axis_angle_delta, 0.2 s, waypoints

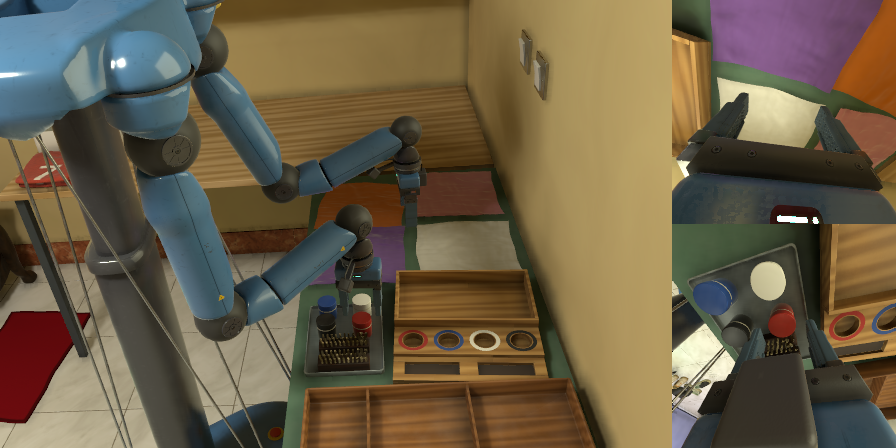R 362 -28 861, 0 0 -100, 99 -15 1, 60. L 507 287 900, 0 0 -100, 0 100 0, 94. Base. Camera 345 -1132 1798, -1 84 -54, 100 -4 -9

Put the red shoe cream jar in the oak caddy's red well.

right position: -0.3 0.1 -0.3; rotation: 0.08 0.71 0.70 0.7
left position: 0.0 0.0 0.0
